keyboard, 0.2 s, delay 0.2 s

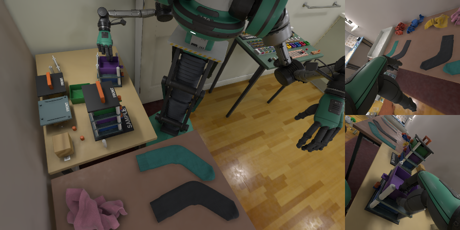R -236 686 852, 5 97 -24, 20 -24 -95, 4, tips 15 37 124, 23 56 126, 6 56 125, -10 43 56, -22 42 51. L 503 424 300, 0 100 0, 32 0 95, 96, tips 15 12 123, 21 -106 124, 4 -106 126, -13 -107 122, -28 -104 102. Base. Camera 1599, 15 80 58, 98 -18 0

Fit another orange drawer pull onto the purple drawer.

R> a1 r24 z13 index 1 1 0 ring 0 -3 4 little 1 -1 4
